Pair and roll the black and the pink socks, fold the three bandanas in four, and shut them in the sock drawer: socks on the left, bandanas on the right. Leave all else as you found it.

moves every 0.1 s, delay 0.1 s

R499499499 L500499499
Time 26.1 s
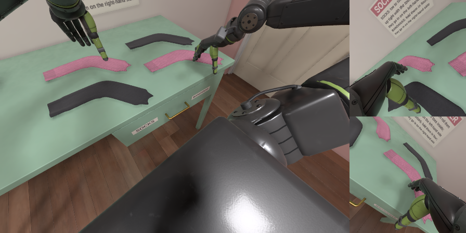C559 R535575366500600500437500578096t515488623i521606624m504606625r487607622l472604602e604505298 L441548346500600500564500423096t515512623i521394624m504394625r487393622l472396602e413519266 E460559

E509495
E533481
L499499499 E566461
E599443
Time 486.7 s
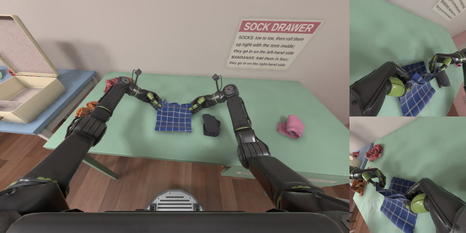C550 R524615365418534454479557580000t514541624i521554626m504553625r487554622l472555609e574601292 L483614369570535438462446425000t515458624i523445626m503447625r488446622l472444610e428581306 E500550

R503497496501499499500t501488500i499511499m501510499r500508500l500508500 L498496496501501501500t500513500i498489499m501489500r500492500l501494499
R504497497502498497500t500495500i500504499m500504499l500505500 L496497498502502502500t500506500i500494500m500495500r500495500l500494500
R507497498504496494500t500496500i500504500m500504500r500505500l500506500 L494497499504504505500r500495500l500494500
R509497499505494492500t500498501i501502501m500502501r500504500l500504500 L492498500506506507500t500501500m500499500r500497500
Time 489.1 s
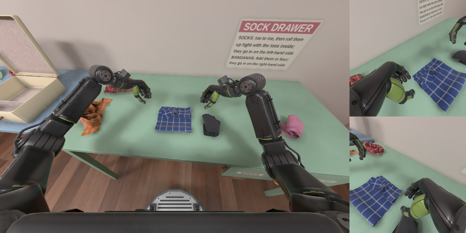C550 R541598358460592494480498598030t515524624i521569625m504569626r487570622l473572609e593600284 L465598366537592485459502409030t515476624i521431625m504431625r487430622l472429609e399579291 E500550

R501496498503500499500 L498497498503500500500
L500498499
R500499499500500500500
hold
hold
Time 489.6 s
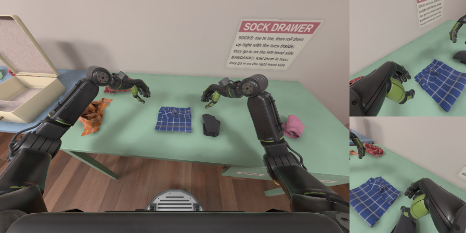C550 R542597358461592498480494598030t515524624i521569625m504570626r487570622l473572609e594600282 L465597366537592489459506409030t515476624i521430625m504431625r487430622l472429609e397580289 E500550

hold
L500499500
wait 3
E508499
E531498
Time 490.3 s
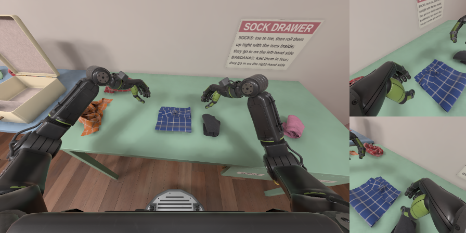C550 R542597358461592498480494598030t515524624i521569625m504570626r487570622l473572609e594600282 L465597366537592489459506409030t515476624i521430625m504431625r487430622l472429609e397580289 E500550

E565497
E597496
E618495
E623494
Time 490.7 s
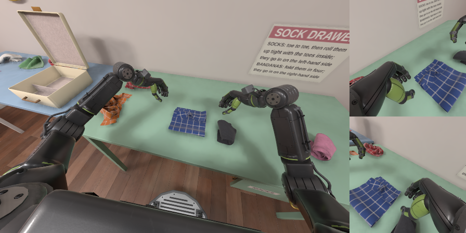C550 R568597346461592506503494600030t515524624i521569625m504570626r487570622l473572609e603601260 L495597371534592481440506420030t515476624i521430625m504431625r487430622l472429609e413580311 E513549

R500499499 E611495
E582496
E547498
hold
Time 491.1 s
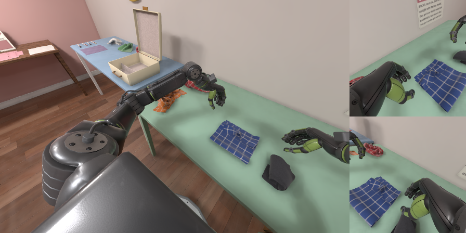C548 R614597301469592524549494587030t515524624i521569625m504570626r487570622l473572609e604601209 L561598357521592467409506458030t515476624i521430625m504431625r487430622l472429609e460580343 E541548

hold
hold
hold
hold
hold
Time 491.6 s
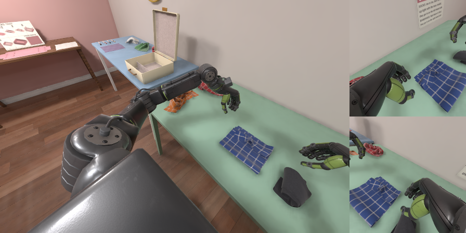C548 R619597292471592526555494583030t515524624i521569625m504570626r487570622l473572609e603601201 L570598352518592466407506465030t515476624i521430625m504431625r487430622l472429609e468580346 E545548

B500501500
B500506500
B499513499
B499520499
B498528499
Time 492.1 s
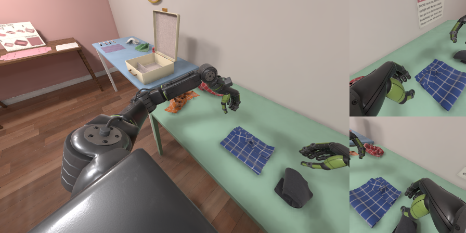C548 R618598293470592526555494583030t515524624i521569625m504570626r487570622l473572609e601601202 L570598353518592466407505465030t515476624i521430625m504431625r487430622l472429609e467580347 E545548

L497500501 B498535499
B498541498
B498547497
B497552497
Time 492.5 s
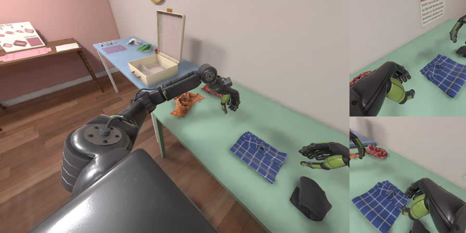C548 R618597293471592526555494583030t515524624i521569625m504570626r487570622l473572609e602601202 L570598353518592466407506465030t515476624i521430625m504431625r487430622l472429609e468581346 E545548

R499499500 B496556497
B496560498
B497563497
B497565497
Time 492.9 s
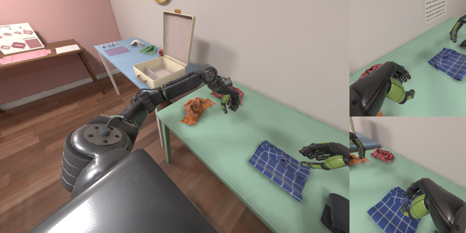C548 R619597293471592526555494583030t515524624i521569625m504570626r487570622l473572609e602601202 L570598352518592466407506465030t515476624i521430625m504431625r487430622l472429609e468581346 E545548

B496566497
B496566497
B496564497
B497563497
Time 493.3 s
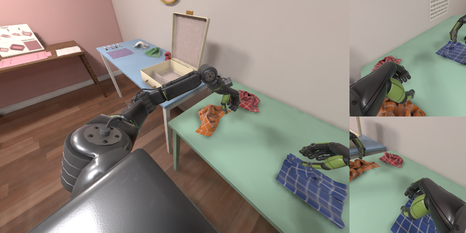C548 R619597292471592526555494583030t515524624i521569625m504570626r487570622l473572609e603601201 L570598352518592466407506465030t515476624i521430625m504431625r487430622l472429609e468580346 E545548

B497561497
B497558497
B497553498
B497548498
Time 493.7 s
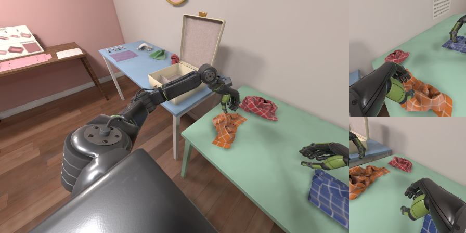C548 R619597292471592526555494583030t515524624i521569625m504570626r487570622l473572609e603601201 L570598352519592466407506465030t515476624i521430625m504431625r487430622l472429609e469580346 E545548

B497542498
B498536498
B499530498
B499523499
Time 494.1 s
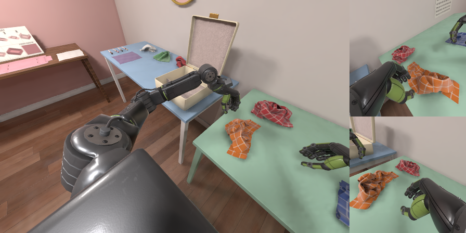C548 R619597292471592526555494583030t515524624i521569625m504570626r487570622l473572609e603601201 L571598352519592466407506465030t515476624i521430625m504431625r487430622l472429609e469580346 E545548

B499515499
B499507500
hold
hold
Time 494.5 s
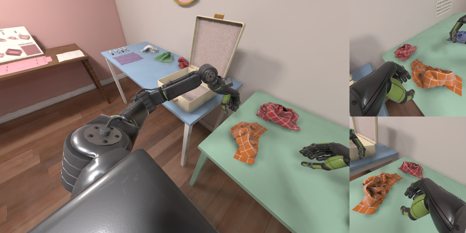C548 R619597292471592526555494583030t515524624i521569625m504570626r487570622l473572609e603601200 L571598352519592466407506465030t515476624i521430625m504431625r487430622l472429609e469580345 E545548

hold
hold
hold
hold
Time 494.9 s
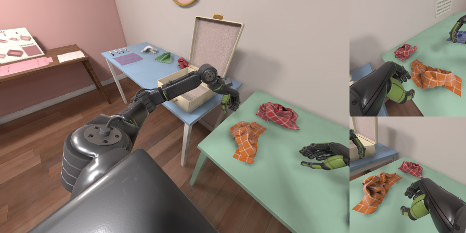C548 R619597292471592526555494583030t515524624i521569625m504570626r487570622l473572609e602601202 L570598352518592466407506465030t515476624i521430625m504431625r487430622l472429609e468581346 E545548

hold
hold
E497500
E480502
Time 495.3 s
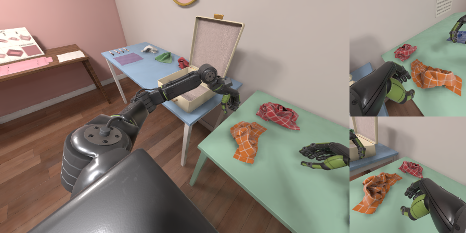C548 R619597292471592526555494583030t515524624i521569625m504570626r487570622l473572609e603601202 L570598352518592466407506465030t515476624i521430625m504431625r487430622l472429609e468581346 E545548

E450505
E415508
E388510
E376511
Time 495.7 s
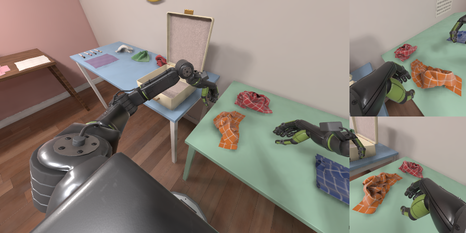C550 R601597318466592518534494594030t515524624i521569625m504570626r487570622l473572609e607601226 L540598365526592471417506444030t515476624i521430625m504431625r487430622l472429609e443580335 E531549

E382510
E405508
E440505
hold
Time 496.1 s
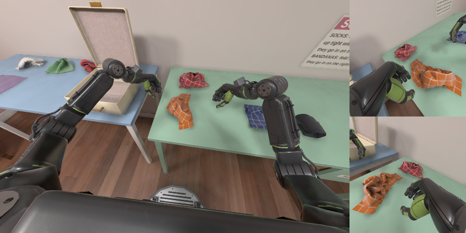C552 R550596356461592500487494599030t515524624i521569625m504570626r487570622l473572609e597600276 L474597368536592487453506412030t515476624i521430625m504431625r487430622l472429609e401579297 E504552

hold
hold
hold
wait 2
L505500494500501502500
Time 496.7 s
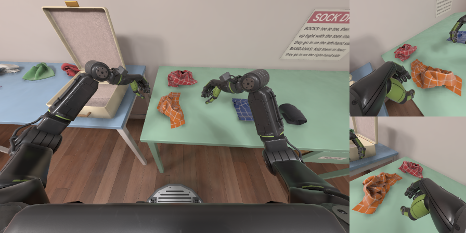C552 R542596359461592498480494598030t515524624i521569625m504570626r487570622l473572609e594600283 L465597366537592489459506409030t515476624i521430625m504431625r487430622l472429609e397579290 E500552

L511501488501501504500t500501500i500499500m500499500r500499500l500499500
L519501480501502506500
L524502473501503508500m500499500l500498500
L527503469501503509500t500501500m500499500
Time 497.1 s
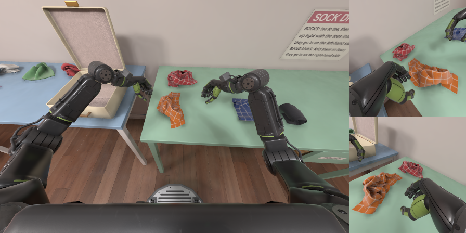C552 R542596359461592498480494598030t515524624i521569625m504570626r487570622l473572609e594600283 L469597362532594489457504410031t515476624i521430625m504430625r487429622l472428609e398579290 E500552

L528504469501503509500t500501500i500499500m500499500r500499500
L528504470501504509500
L528504470501504509500t501502500m500499500l500499500
L528505470501504510500
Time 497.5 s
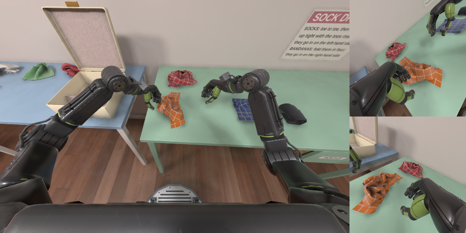C552 R542596359461592498480494598030t515524624i521569625m504570626r487570622l473572609e594600283 L481600349518598490452499412033t514477624i521429625m504429625r487428622l472427609e401580293 E500552

L527507471500504510500
L524516478500503508500
L521526485501503507500
L516533491501503506500
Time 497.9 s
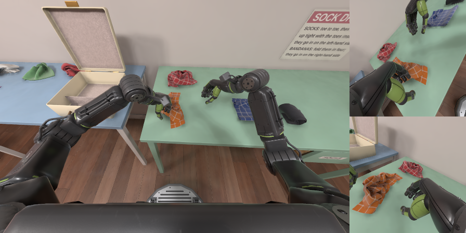C552 R542596359461592498480494598030t515524624i521569625m504570626r487570622l473572609e594600283 L491604337504599490448494415035t515479624i521429625m504428625r487428622l472426609e409582298 E500552

L512534497501502505500
L508528499500501504500
L505518499
L502508499500500501500
